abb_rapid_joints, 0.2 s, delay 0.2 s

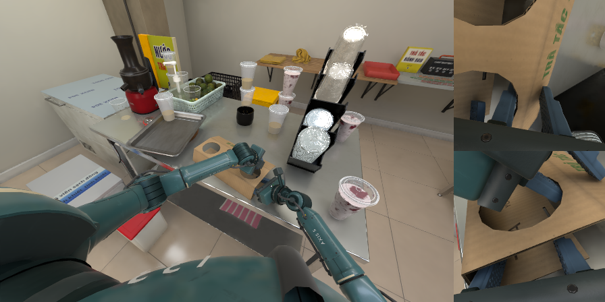R joints 23 9 -38 75 -121 34 -45, 539 49 17, 49 74 -45, 83 -55 0, 58. L joints 45 16 -57 75 -154 55 118, 622 46 54, 62 -24 -75, 69 -28 66, 28. Torso joints 440. Base. Head 18 42. Camera 106 26 574, 71 23 -67, 31 -95 0
T_ROB_R: MoveAbsJ [22.6,8.6,-37.8,75.0,-121.1,34.1,-44.7], vmax, fine, tool0;
T_ROB_R: g_MoveTo 57.6;
T_ROB_L: MoveAbsJ [45.2,16.1,-56.6,75.1,-154.0,55.1,118.2], vmax, fine, tool0;
T_ROB_L: g_MoveTo 28.3;
Set_torso [439.7];
Set_base [0.0,0.0,0.0];
Set_head [18.1,42.1];

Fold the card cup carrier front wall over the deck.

T_ROB_R: MoveAbsJ [22.7,8.1,-38.4,72.6,-122.9,35.0,-43.9], vmax, fine, tool0;
T_ROB_R: g_MoveTo 57.8;
T_ROB_L: MoveAbsJ [46.5,15.6,-56.9,73.9,-150.2,59.8,115.9], vmax, fine, tool0;
T_ROB_L: g_MoveTo 14.0;
Set_torso [438.8];
